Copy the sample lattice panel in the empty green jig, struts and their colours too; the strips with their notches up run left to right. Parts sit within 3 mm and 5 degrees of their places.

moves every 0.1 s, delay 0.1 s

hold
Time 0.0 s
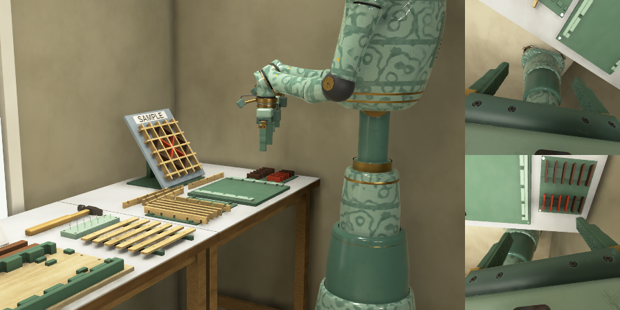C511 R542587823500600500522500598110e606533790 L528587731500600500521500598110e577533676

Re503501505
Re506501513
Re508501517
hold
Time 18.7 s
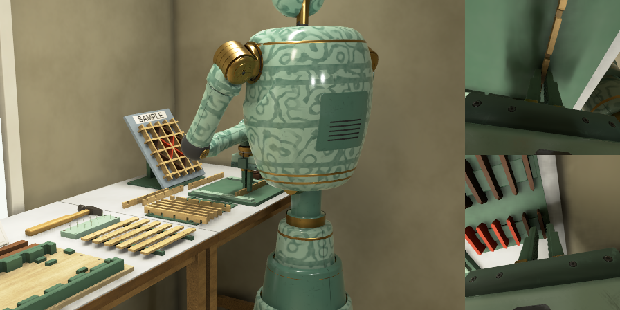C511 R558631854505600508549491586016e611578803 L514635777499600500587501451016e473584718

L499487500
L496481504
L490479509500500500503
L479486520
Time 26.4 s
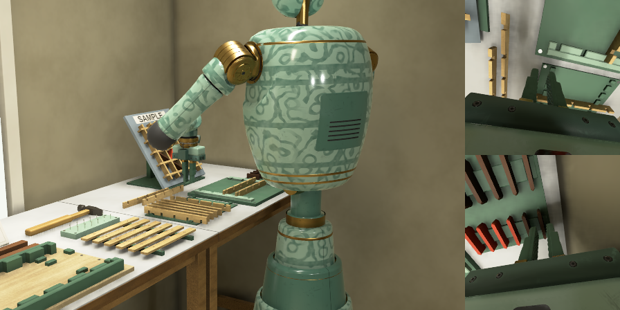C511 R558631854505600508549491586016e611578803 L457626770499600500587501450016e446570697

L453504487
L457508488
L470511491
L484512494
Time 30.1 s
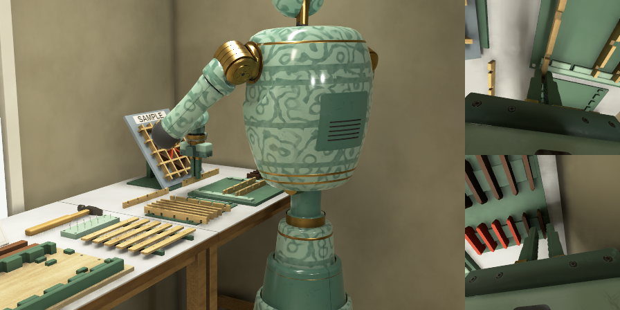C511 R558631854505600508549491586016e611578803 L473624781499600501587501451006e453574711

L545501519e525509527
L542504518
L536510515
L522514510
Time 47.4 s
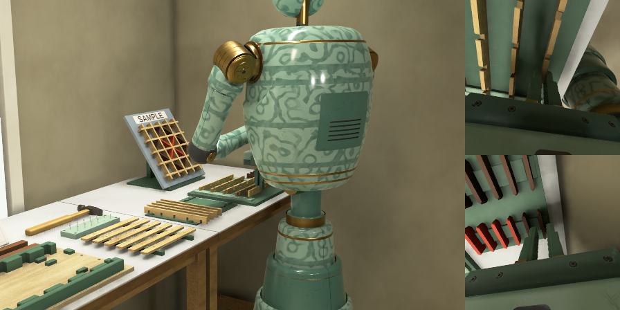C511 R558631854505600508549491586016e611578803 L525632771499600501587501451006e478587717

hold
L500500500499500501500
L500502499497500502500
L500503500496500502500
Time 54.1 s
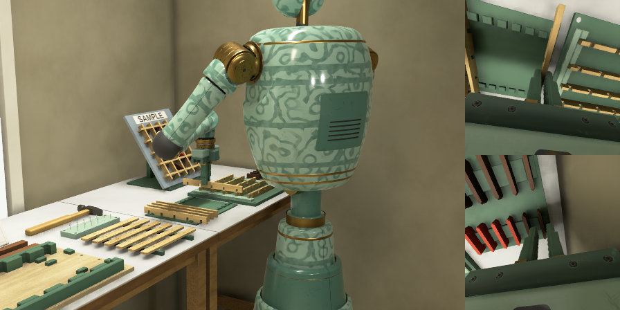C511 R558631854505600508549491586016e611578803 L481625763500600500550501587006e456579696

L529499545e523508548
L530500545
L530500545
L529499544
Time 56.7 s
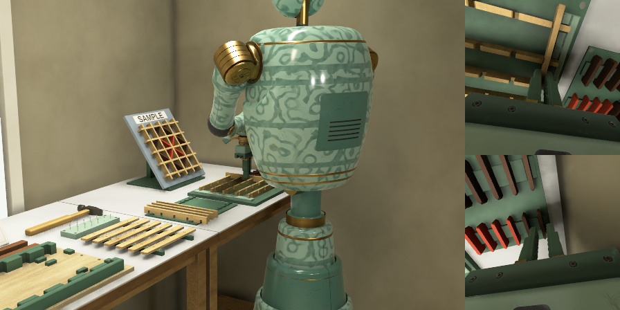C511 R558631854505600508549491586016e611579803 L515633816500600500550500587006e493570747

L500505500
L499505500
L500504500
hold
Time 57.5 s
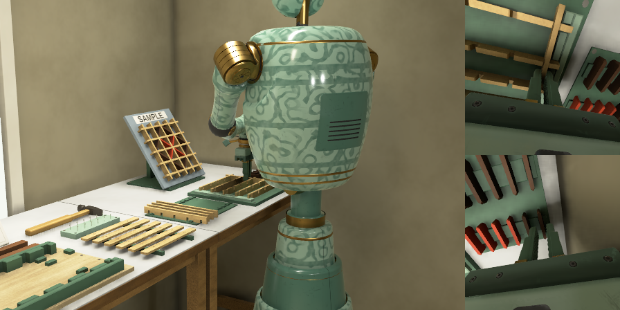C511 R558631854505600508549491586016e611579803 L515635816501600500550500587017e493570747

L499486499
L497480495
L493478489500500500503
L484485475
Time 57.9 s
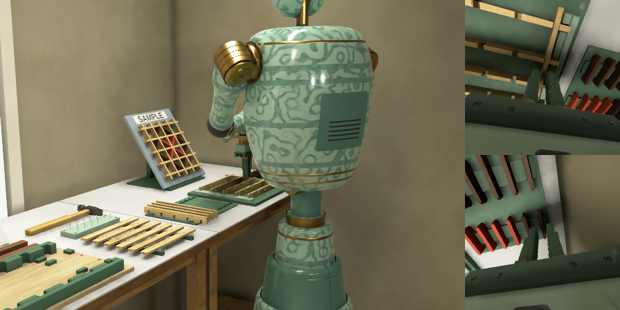C511 R558631854505600508549491586016e611579803 L514628815501600500550499587012e489572745

L477495462
L472500456
L472501456
L472501455
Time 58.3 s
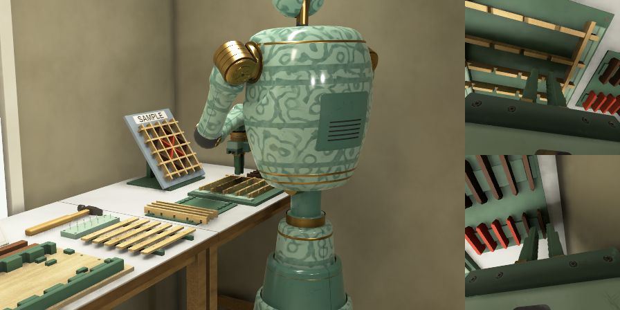C511 R558631854505600508549491586016e611579803 L504626799500600501550499587015e477580729

L472501454
L472500455
L471500455
L472501456
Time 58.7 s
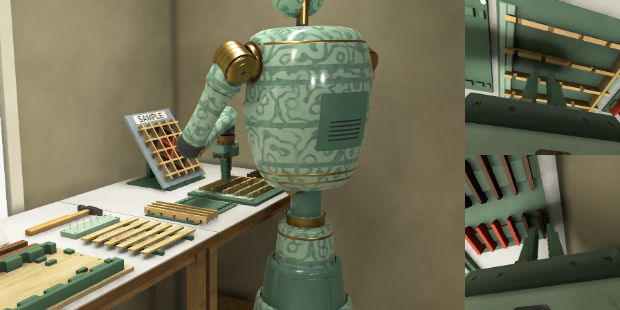C511 R558631854505600508549491586016e611579803 L492626780500600501550499587015e465583710

L472501455
L472500455
L472500455
L472501456
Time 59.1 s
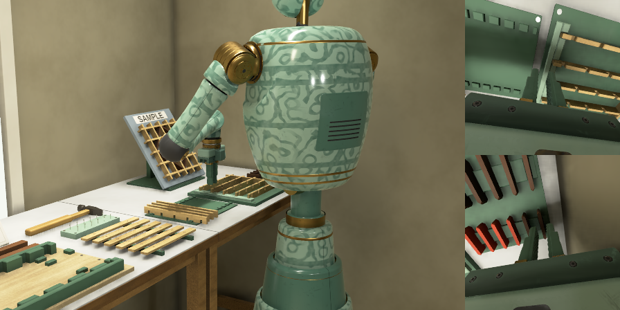C511 R558631854505600508549491586016e611579803 L480626761500600501550499587015e454579690

L471501456
L472500456e486477453
L472500455499500501500
L474503458
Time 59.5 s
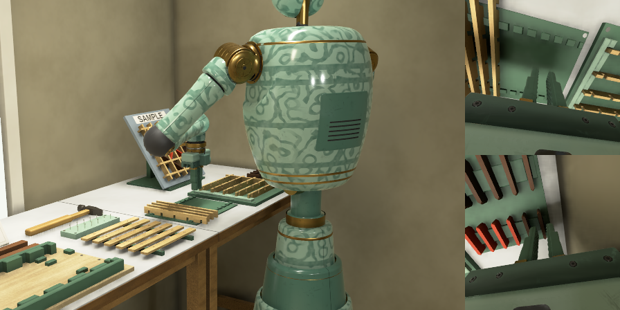C511 R558631854505600508549491586016e611579803 L468626742500600501550499587015e448568669

L475506461
L482509473
L489511484
L496508493
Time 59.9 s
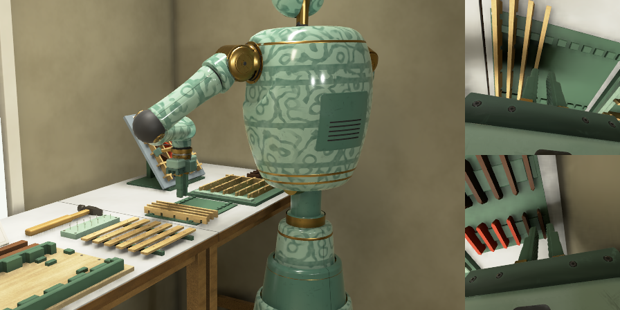C511 R558631854505600508549491586016e612579803 L458629728499600500550500587015e445558658

L499503497
hold
hold
L500503500
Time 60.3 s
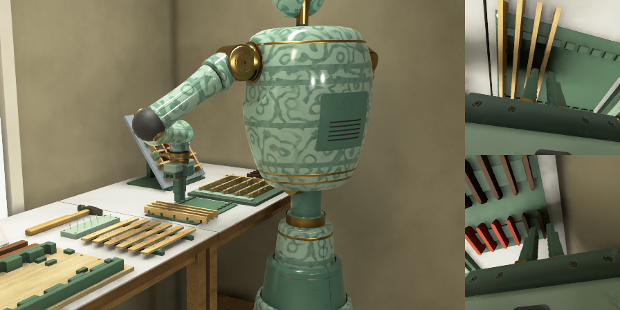C511 R558631854505600508549491586016e611579803 L458631727499600500550501587015e445558658

L500508500500499500500
L501511500
L501512500
L500509500
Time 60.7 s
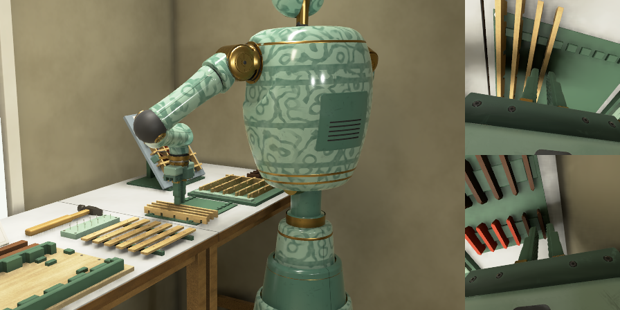C511 R558631854505600508549491586016e611579803 L458634727499600500549501587015e447561658

L500506500500500500485
L500503500
L500501500
hold
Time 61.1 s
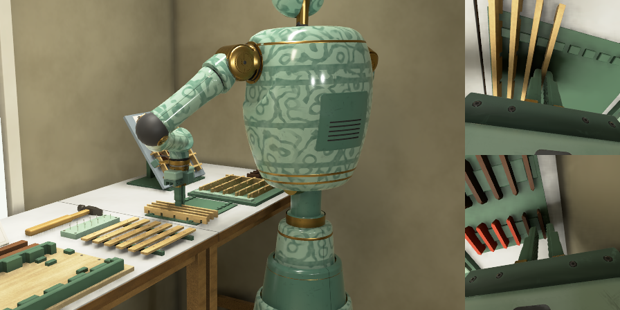C511 R558631854505600508549491586016e611579803 L458637727499600500549501587006e447561658

L500499500
L500493500
L501486501
L503478505
L507474511
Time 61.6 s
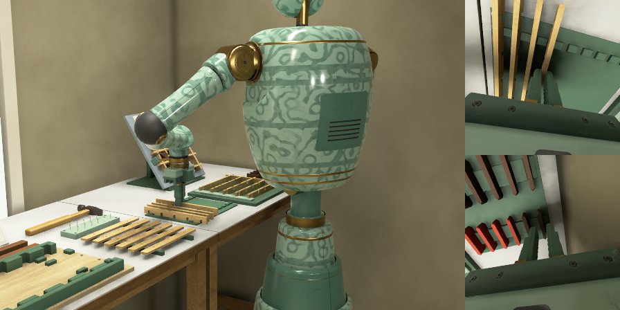C511 R558631854505600508549491586016e611579803 L458633727499600500549501587006e445559658

L516479524
L524487537
L527494542
L528497543e516532545
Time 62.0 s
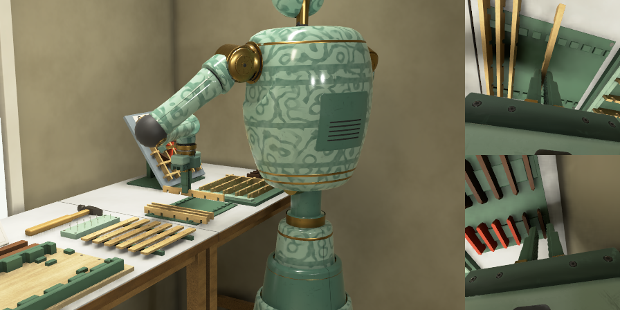C511 R558631854505600508549491586016e611579803 L466625739499600500549501587006e447569672

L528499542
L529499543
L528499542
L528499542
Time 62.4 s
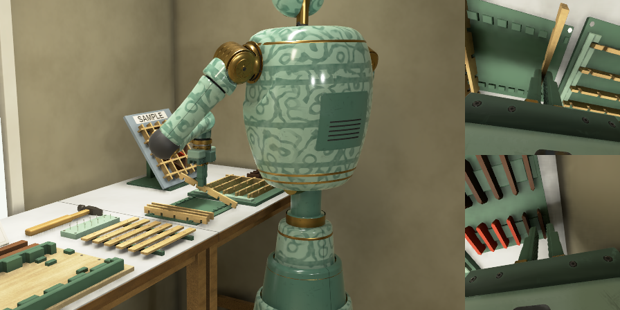C511 R558631854505600508549491586016e611578803 L478625758499600499549501587006e455578693

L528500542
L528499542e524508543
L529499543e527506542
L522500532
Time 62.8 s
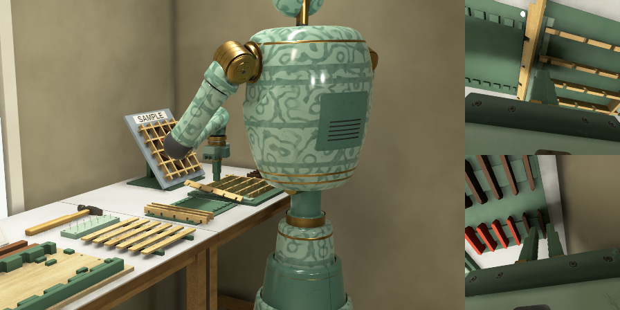C511 R558631854505600508549491586016e611579803 L490625777499600499549501587000e465582713

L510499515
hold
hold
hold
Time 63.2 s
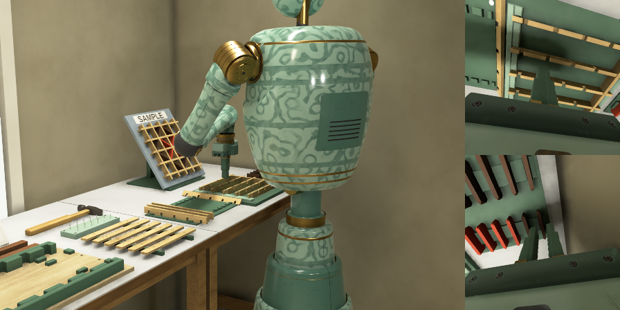C511 R558631854505600508549491586016e611578803 L494624783499600499549501587000e467582717

hold
L491499499500500500525
L481498497
L468499496
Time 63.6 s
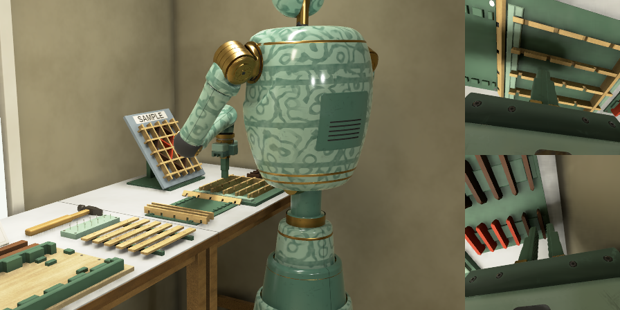C511 R558631854505600508549491586016e611578803 L493624783499600500549501587000e466581717

L458501495
L451502494
L450504493
L452509494501500500500
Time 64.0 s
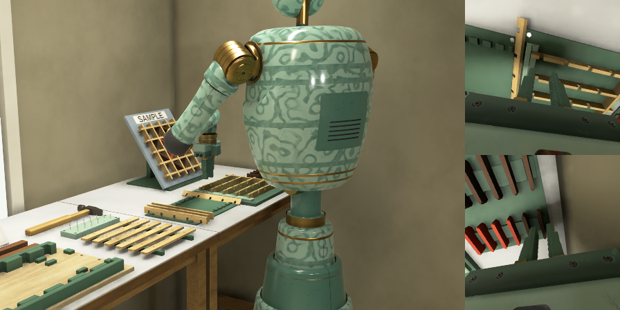C511 R558631854505600508549491586016e611578803 L473625780500600500549501587025e457577709

L457514494
L471516496e499501492
L485515498
L495510499
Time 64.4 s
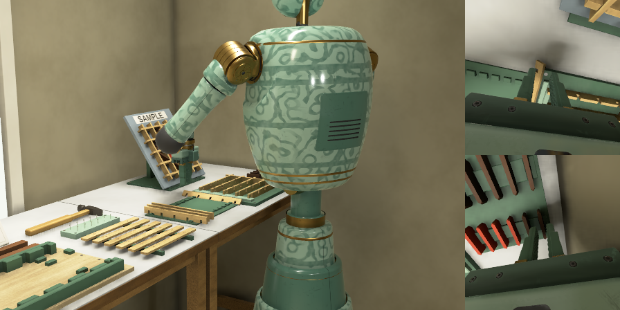C511 R558631854505600508549491586016e611578803 L457631778500600500549500587025e455577706

hold
hold
hold
hold
hold
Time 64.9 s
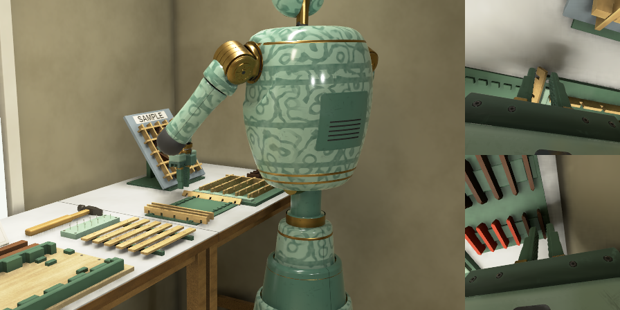C511 R558631854505600508549491586016e611578803 L457633778500600500549500587025e455577705

L501499500
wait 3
L500505500500501500500
L500510499
L500513499
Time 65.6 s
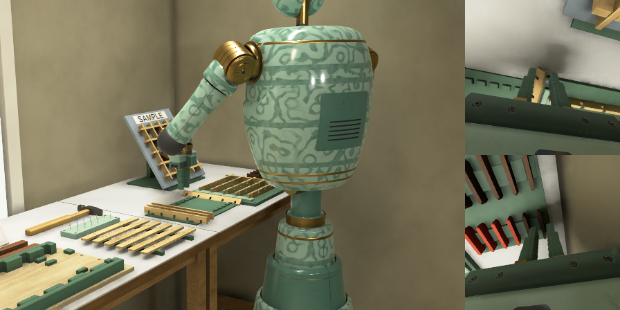C511 R558631854505600508549491586016e611578803 L457634778500600500550500587025e456578705

L500513500
L500510500
L500506499
L499502498
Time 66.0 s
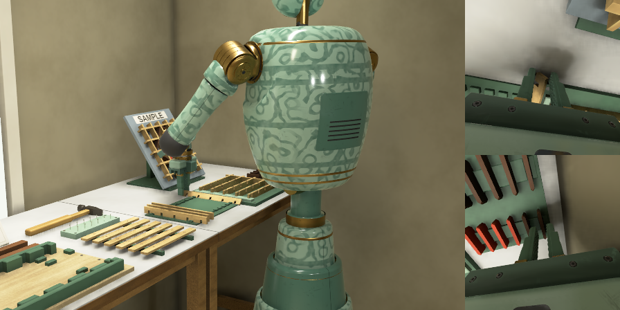C511 R558631854505600508549491586016e611578803 L457639778500600500550500587025e457579706

L499499498
L499497498
L499496497
L499496497
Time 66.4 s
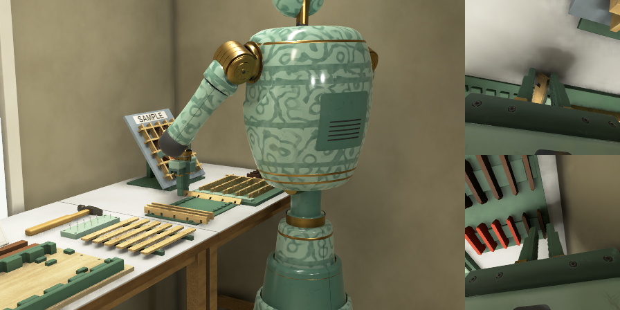C511 R558631854505600508549491586016e611578803 L456638777500600500550500587025e457579705

L498496497
L498496496
L499497496
L499498497
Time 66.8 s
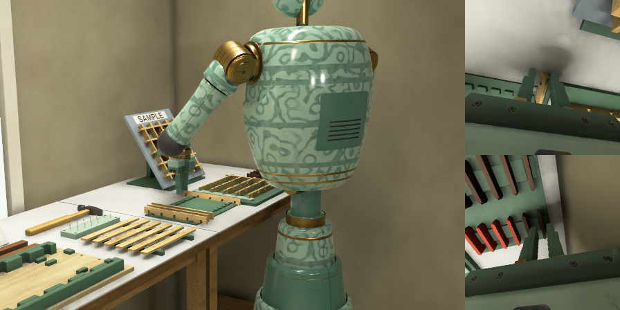C511 R558631854505600508549491586016e611578803 L455637776500600500550500587025e456578703

L498498497
hold
hold
hold
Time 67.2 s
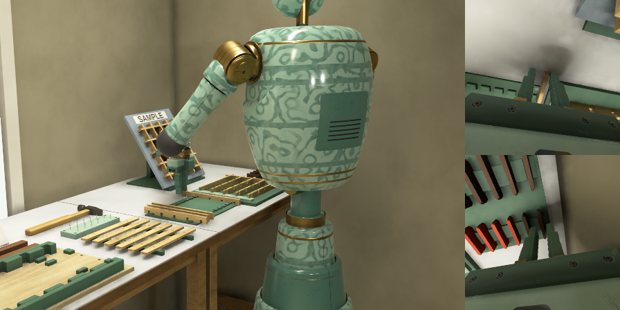C511 R558631854505600508549491586016e611578803 L455637775500600500550500587025e455578702

hold
L500494500
L500486500
L501478499
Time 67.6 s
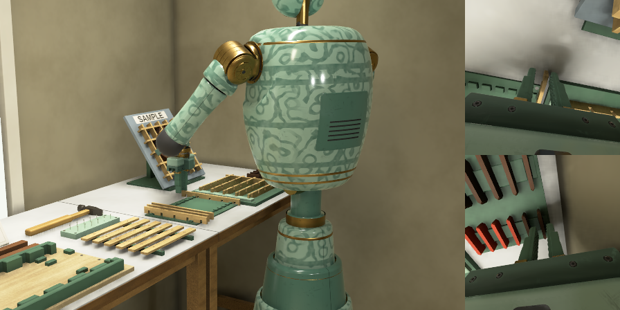C511 R558631854505600508549491586016e611578803 L455634775500600501550500587025e454577702

L505474497500500500491
L521482490
L537495483
L542503480
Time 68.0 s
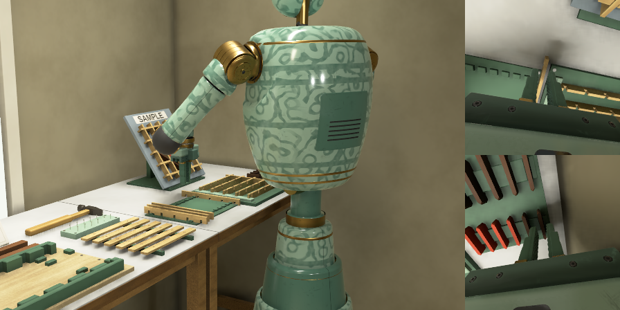C511 R558631854505600508549491586016e611578803 L463627771499600501550500587016e453577699

L539507481
L528511486e512511491
L516512492
L507507497
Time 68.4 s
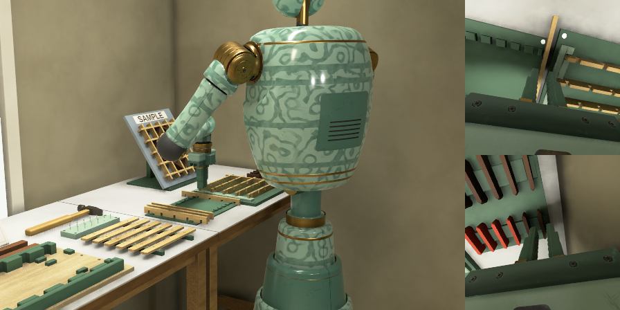C511 R558631854505600508549491586016e611579803 L475631766499600501550500587016e457581695

L502502499
hold
hold
L500503499
L500506499499499500500
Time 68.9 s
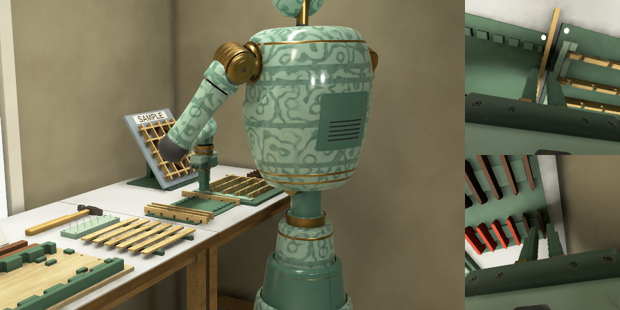C511 R558631854505600508549491586016e611579803 L476632765499600500550500587016e458581695

L500510500
L500511500
L500509500
L500506500501500500484
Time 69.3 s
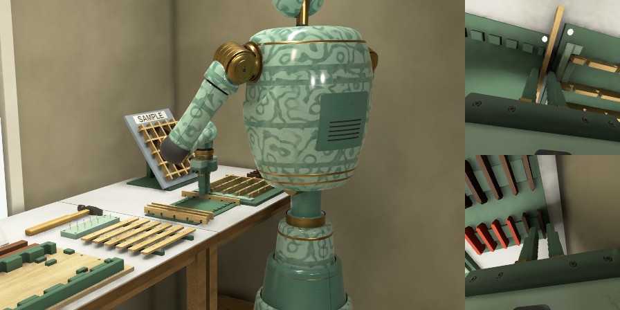C511 R558631854505600508549491586016e611579803 L476636765499600499549501587016e459582695

hold
L501502499
hold
L501500500
L501494500
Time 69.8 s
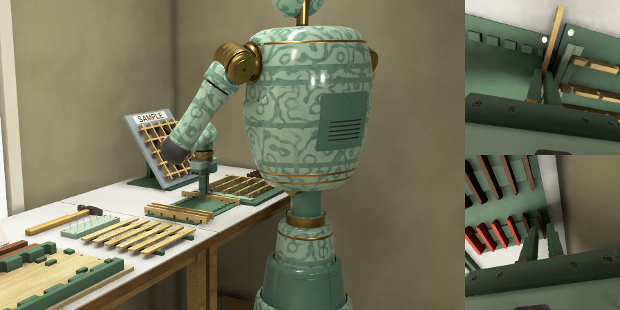C511 R558631854505600508549491586016e611579803 L476637765499600500549500587006e459582695

L501486500
L503476504
L508470510
L519476523
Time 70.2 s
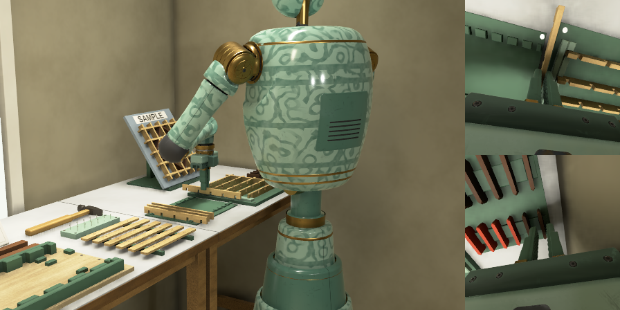C511 R558631854505600508549491586016e611579803 L477629767499600501549500587006e458581696

L529486535
L534493541
L535497542e529502544
L535499541e532500542
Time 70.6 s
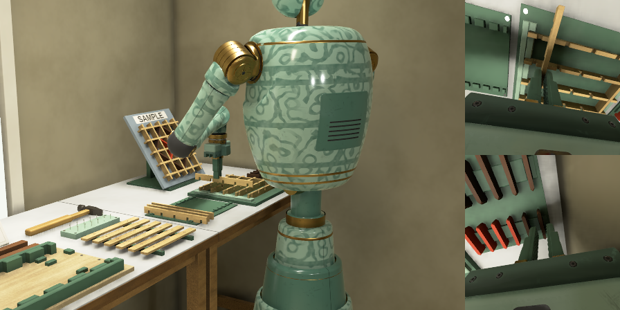C511 R558631854505600508549491586016e611578803 L491624784500600499549501587006e466581717

L534499541e531497540
L533500540
L530502536
L523507527
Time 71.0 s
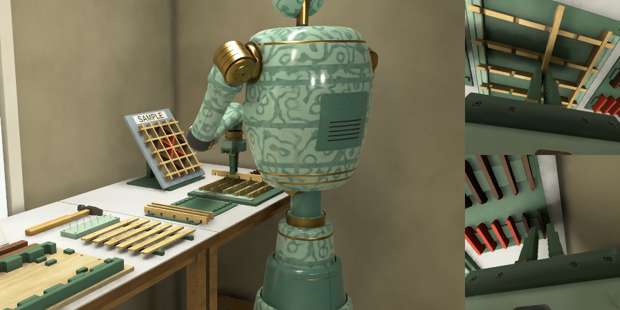C511 R558631854505600508549491586016e611579803 L505625801500600499549501587006e480578734

L514510516
L506507507
hold
hold
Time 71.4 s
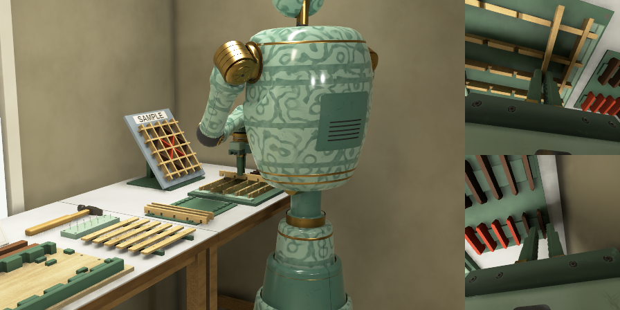C511 R558631854505600508549491586016e611579803 L509627805500600500549500587006e484577738

hold
hold
hold
L499500499
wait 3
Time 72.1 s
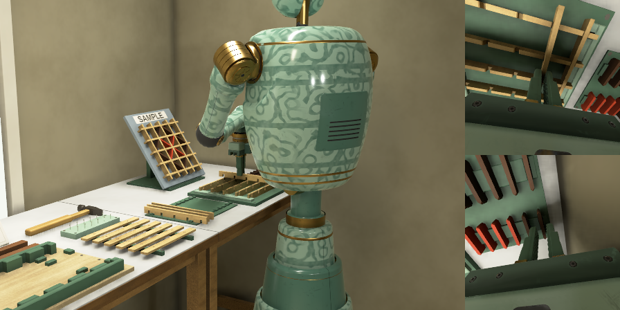C511 R558631854505600508549491586016e611579803 L509628805500600500549500587006e483577737

L500501499
L500503499500501499500
L500506499
L500509500
L500511500
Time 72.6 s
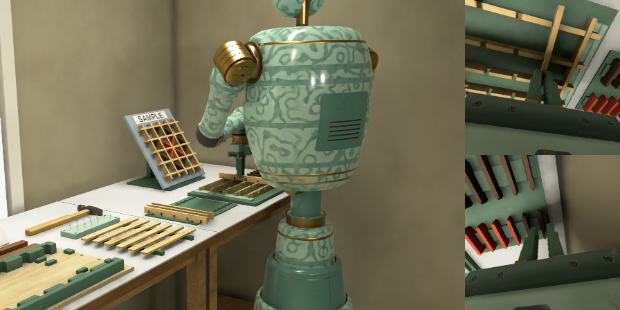C511 R558631854505600508549491586016e611579803 L509630805501600500550500587006e484577737

L500511500
L500509499
L500506499
L501503500
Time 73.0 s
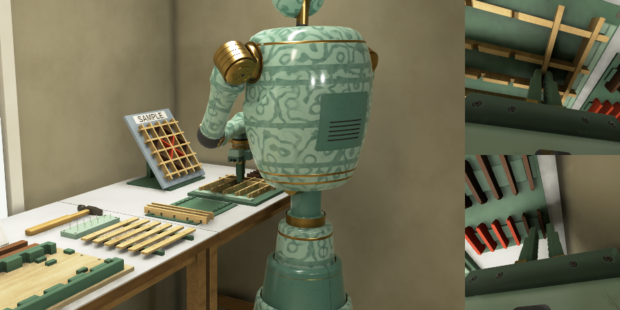C511 R558631854505600508549491586016e611579803 L509634805500600500550500587006e484578737

hold
hold
R500504501 L501502499500500500510
R500508501 L501500499500500500506
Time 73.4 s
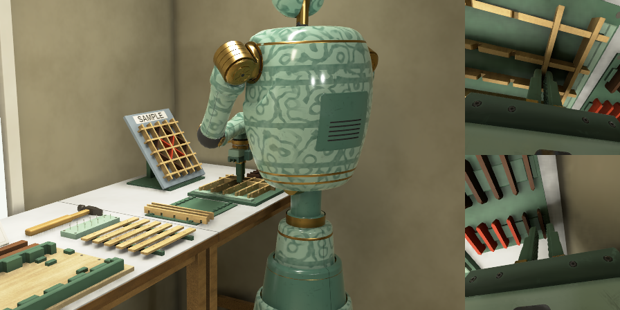C511 R558632854505600508549491586016e611579803 L509634805500600500550500587016e484578737

R500511500 L500494500
R500511499 L499487498
R500509499 L492484488
R500506500501500500484 L485486476500500500504
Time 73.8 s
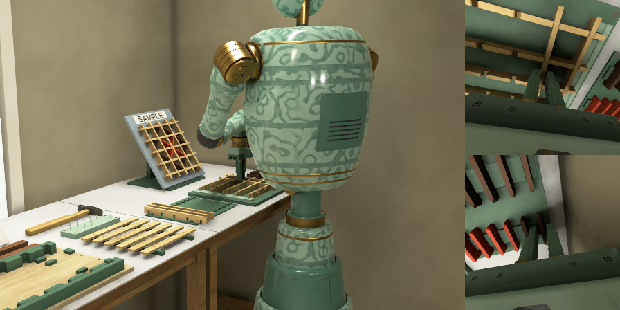C511 R558637855505600508549491586016e611579803 L508630803500600500550500587012e482579735

R500503499 L478492466
R500501499 L474497459
L472499456
R500498500 L471500456
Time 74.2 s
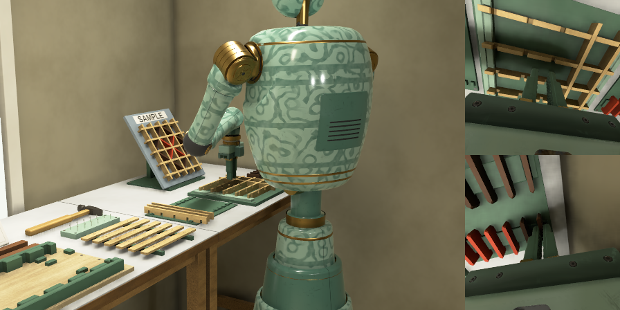C511 R558638854505600508549490586005e611579803 L497627787500600501550499587016e471583719

R500492500 L471501456
R499484499 L472501455
R495477494499498500500 L472500455
R488473487499494500500 L472500455
